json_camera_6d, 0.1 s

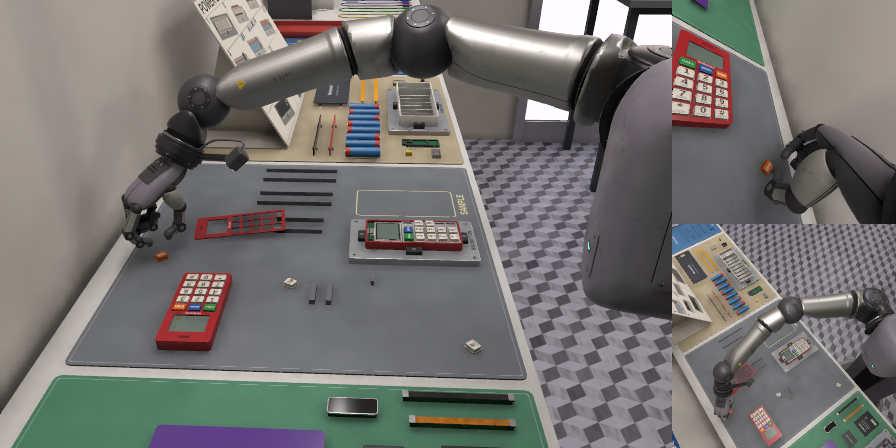R -241 25 855, 1 87 50, -80 31 -52, 7, tips 15 25 90, 15 54 92, 5 36 62, -8 34 55. Base. Camera 473, -1 -87 -50
{"arm": {"position": [-0.241, 0.025, 0.855], "rotation": [0.601, 0.395, -0.695, -0.799, 0.309, -0.515], "gripper": 0.007, "thumb": [0.015, 0.025, 0.090], "index": [0.015, 0.054, 0.092], "middle": [0.005, 0.036, 0.062], "ring": [-0.008, 0.034, 0.055]}, "base": [0.000, 0.000, 0.000]}

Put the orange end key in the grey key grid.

{"arm": {"position": [-0.241, 0.027, 0.856], "rotation": [0.601, 0.397, -0.694, -0.800, 0.308, -0.516], "gripper": 0.007, "thumb": [0.015, 0.026, 0.090], "index": [0.015, 0.054, 0.092], "middle": [0.005, 0.036, 0.062], "ring": [-0.008, 0.034, 0.055]}, "base": [0.000, 0.000, 0.000]}
